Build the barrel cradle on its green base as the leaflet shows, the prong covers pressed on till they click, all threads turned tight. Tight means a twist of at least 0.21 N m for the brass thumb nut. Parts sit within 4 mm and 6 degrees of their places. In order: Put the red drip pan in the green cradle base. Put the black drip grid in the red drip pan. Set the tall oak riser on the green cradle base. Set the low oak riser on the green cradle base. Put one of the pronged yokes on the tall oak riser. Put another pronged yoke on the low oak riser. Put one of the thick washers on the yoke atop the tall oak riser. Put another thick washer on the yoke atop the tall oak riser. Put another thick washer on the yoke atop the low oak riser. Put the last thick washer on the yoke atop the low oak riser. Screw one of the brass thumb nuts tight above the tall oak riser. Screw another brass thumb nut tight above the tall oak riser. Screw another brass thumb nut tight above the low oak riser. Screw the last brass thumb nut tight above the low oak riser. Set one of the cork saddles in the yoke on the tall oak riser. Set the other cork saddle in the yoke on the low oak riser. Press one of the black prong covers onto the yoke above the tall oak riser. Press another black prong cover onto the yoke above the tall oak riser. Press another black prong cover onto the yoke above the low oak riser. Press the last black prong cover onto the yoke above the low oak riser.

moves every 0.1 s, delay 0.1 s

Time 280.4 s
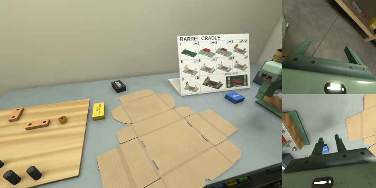C534 R604570346501600501410501456038e625540283 L430717144529551419418470451110e420617188 E486534

R431499511499464501500
R432498511500464501500
R431499511500464501500
R431499511500465501500
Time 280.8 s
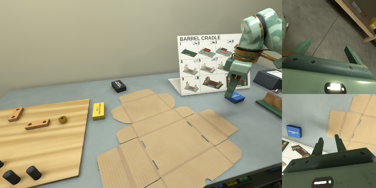C534 R575569351500600500445501417038e613536296 L430717144529551419418470451110e420617187 E486534

R433499511500466501500
R439500510500468501500
R448500508500473501500
R463499506500481501500
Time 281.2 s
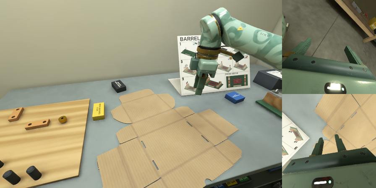C534 R549569355500600500490500401038e596533307 L431717144530551419418470451110e420617187 E486534

R477499503501488501500
R490500501
R497500500500498500500
hold
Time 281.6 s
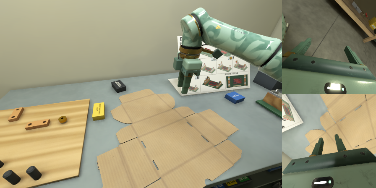C534 R540569357500600500505500400038e592533309 L431717144529551419418470451110e420617187 E486534

hold
B500501501
B501506508
B503517522
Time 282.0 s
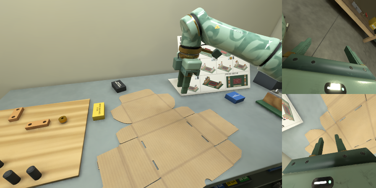C534 R540569357500600500505500400038e590533310 L430717144529551419418469451110e419617187 E486534

B504529539
B504540553
B505548563
B506552569
